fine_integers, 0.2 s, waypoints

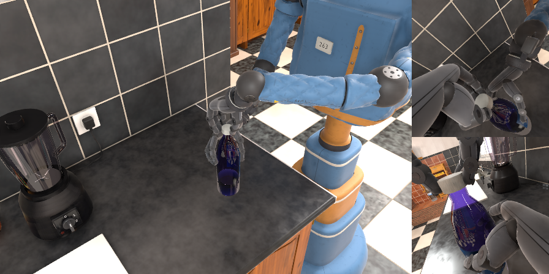R 550 -50 140, 43 68 -60, 85 -53 1, 65, tips 18 6 124, 27 86 124, 6 89 124, -16 85 121. L 553 -50 263, 1 -1 -100, 2 100 -1, 23, tips 19 -25 123, 25 -66 126, 6 -63 124, -13 -57 121. Camera 1073 535 879, -47 -61 -64, -77 64 -5
55014,-4977,14007,-21644,-12035,-10939,6537,1806,575,12368,2715,8607,12437,560,8918,12402,-1599,8488,12102,55257,-4957,26267,385,31293,-230,2293,1885,-2543,12309,2526,-6649,12567,560,-6322,12431,-1348,-5723,12111

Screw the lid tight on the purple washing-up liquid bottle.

55019,-4906,13932,-21505,-12135,-10828,5052,1822,4477,11669,2617,6425,12236,560,7682,12348,-1607,7977,12077,55050,-4780,26328,935,31355,-59,900,1785,-3043,12209,2526,-6149,12467,560,-6222,12431,-1317,-5779,12109
